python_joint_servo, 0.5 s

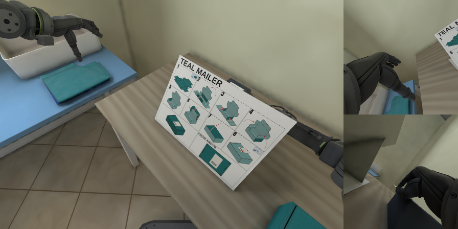R joints 46 49 -72 59 17 46 47, 620 -255 876, 56 59 -59, 40 43 81, 0, tips 13 38 103, 13 48 105, 5 37 61, -8 34 54, -18 33 49. L joints 124 64 -119 102 97 -32 8, 594 250 1142, 30 -17 -94, -82 47 -34, 81, tips 13 11 103, 18 -88 105, 4 -89 105, -11 -90 102, -23 -88 86. Torso joints 737. Base. Head 0 52. Camera 129 1 1401, 61 0 -79, 0 -100 0
right.servo_j([0.800, 0.849, -1.256, 1.022, 0.294, 0.809, 0.826])
right.gripper.move(0.000)
right.move_thumb(0.013, 0.038, 0.103)
right.move_index(0.013, 0.048, 0.105)
right.move_middle(0.005, 0.037, 0.061)
right.move_ring(-0.008, 0.034, 0.054)
right.move_little(-0.018, 0.033, 0.049)
left.servo_j([2.166, 1.117, -2.080, 1.779, 1.698, -0.564, 0.142])
left.gripper.move(0.081)
left.move_thumb(0.013, 0.011, 0.103)
left.move_index(0.018, -0.088, 0.105)
left.move_middle(0.004, -0.089, 0.105)
left.move_ring(-0.011, -0.090, 0.102)
left.move_little(-0.023, -0.088, 0.086)
torso.move(0.737)
base.move(0.000, 0.000, 0.000)
head.move(-0.001, 0.906)

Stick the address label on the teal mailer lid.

right.servo_j([0.849, 0.917, -1.260, 1.117, 0.280, 0.754, 0.884])
right.move_thumb(0.015, 0.052, 0.096)
right.move_index(0.018, 0.030, 0.097)
right.move_middle(0.005, 0.037, 0.056)
right.move_ring(-0.008, 0.034, 0.051)
right.move_little(-0.017, 0.033, 0.045)
left.servo_j([2.167, 1.118, -2.080, 1.781, 1.697, -0.565, 0.144])
left.move_thumb(0.013, 0.010, 0.103)
left.move_index(0.018, -0.089, 0.104)
